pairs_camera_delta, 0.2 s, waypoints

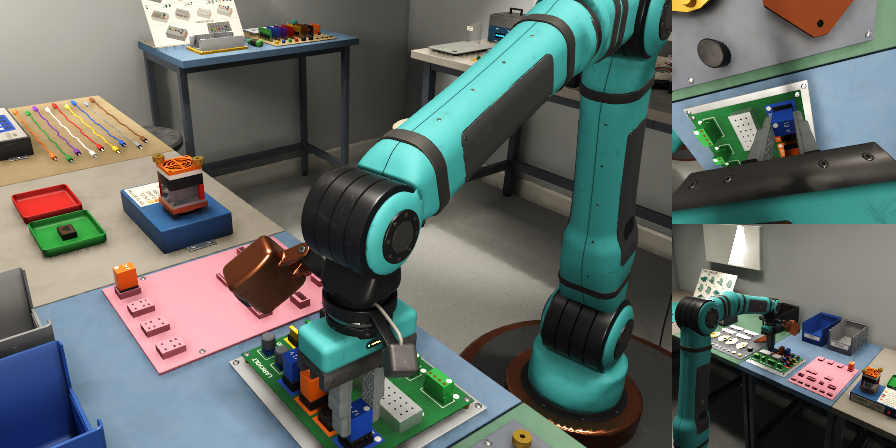R 21 197 643, -1 90 45, -82 25 -52, 27. Camera 512, 0 -89 -45

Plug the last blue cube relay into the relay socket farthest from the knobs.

position x=+0 y=+19 z=+10 rotation rx=+0.3 ry=+0.2 rz=-0.3 grip=-27
